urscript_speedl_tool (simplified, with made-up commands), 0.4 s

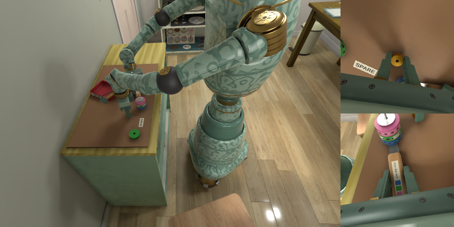R -226 700 802, 22 71 -67, -95 0 -31, 27. L -254 696 642, 0 100 0, -29 0 96, 24. Base. Camera 728, -4 74 67, 100 6 0

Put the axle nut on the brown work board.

right: speedl(in_tool([0.000, 0.000, 0.000, 0.00, 0.00, 0.00]), a=5)
right: rq_move(255)
left: speedl(in_tool([-0.001, 0.000, 0.024, 0.00, -0.01, 0.05]), a=5)
left: rq_move(166)
set_base([0.000, 0.000, 0.000])
